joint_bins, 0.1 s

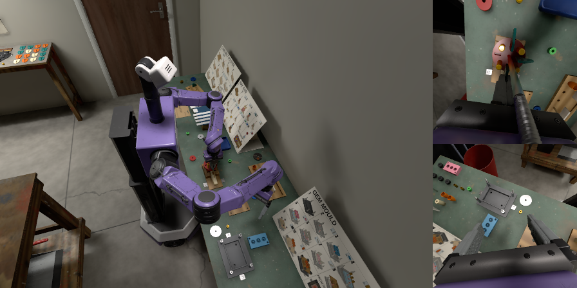R joints 131 55 43 98 -22 -141 42, 433 -408 205, -40 -40 -83, -70 72 0, 94. L joints 83 3 94 108 -57 -117 62, 306 -99 129, 0 0 -100, 99 15 0, 4. Torso joints 730. Base. Camera 177 -778 1171, 13 62 -78, 99 -16 4

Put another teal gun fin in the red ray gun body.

128 128 128 128 128 128 128 255 128 128 128 128 128 128 128 0 128 128 128 128
